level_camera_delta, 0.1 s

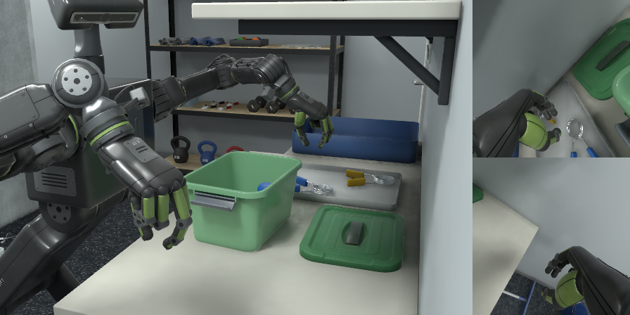R -106 290 627, 0 100 0, 90 0 -44, 24, tips 15 27 124, 23 66 126, 6 66 125, -10 40 66, -22 39 59. L 204 328 1282, 12 97 19, -95 5 32, 22, tips 15 -29 124, 24 -66 125, 6 -66 125, -10 -40 66, -21 -39 59. Base. Camera 487, 0 28 96, 100 0 0

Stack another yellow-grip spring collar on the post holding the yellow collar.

R500500500500500500501t500500500i500500500m500500500r500500500l500500500 L530517525504475498502t500502500i500500500m500500501r500499500l500500500 B500500500
